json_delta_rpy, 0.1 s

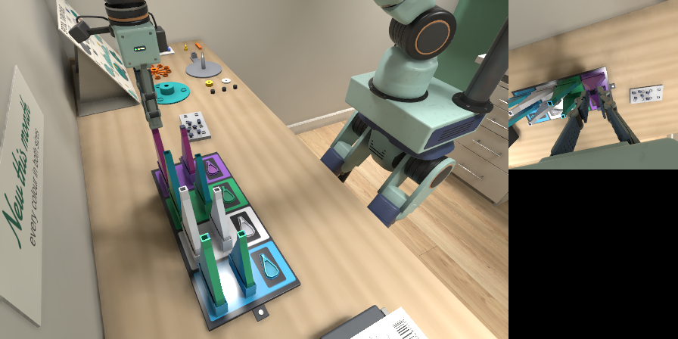R 640 -96 203, 0 0 -100, 0 -100 0, 21. Base. Camera 699 458 543, -35 -64 -68, -89 45 3

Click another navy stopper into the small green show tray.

{}
